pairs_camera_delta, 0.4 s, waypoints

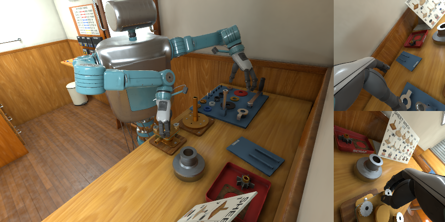R 1 88 718, 10 84 54, -22 55 -81, 15, tips 17 32 124, 24 61 125, 6 63 125. L 333 -122 777, 9 84 54, -43 -45 78, 96, tips 15 12 123, 24 -106 124, 6 -106 125. Base. Camera 1397, -9 -84 -54

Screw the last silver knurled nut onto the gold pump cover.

R: position x=-3 y=+1 z=-1 rotation rx=+4.8 ry=+42.5 rz=+27.8 grip=-14 thumb thumb_x=+1 thumb_y=+29 thumb_z=-13 index index_x=-2 index_y=-13 index_z=-5 middle middle_x=-1 middle_y=-15 middle_z=-7 | L: position x=-1 y=+0 z=+0 thumb thumb_x=+0 thumb_y=+0 thumb_z=+0 index index_x=+0 index_y=+1 index_z=+0 middle middle_x=+0 middle_y=+0 middle_z=+0 | base forward=+0 left=+0 turn_left=+0.0
